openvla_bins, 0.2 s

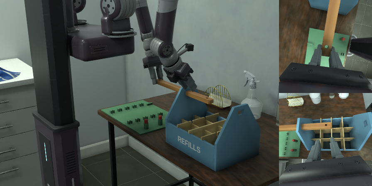R 191 -27 1442, 51 59 63, 65 22 -73, 30. L 88 -56 1803, 21 98 -1, -85 18 -50, 26. Base. Camera 701, -3 -95 -30

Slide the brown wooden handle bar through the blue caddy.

128 128 128 128 128 128 80 140 134 110 128 128 128 1 128 128 128
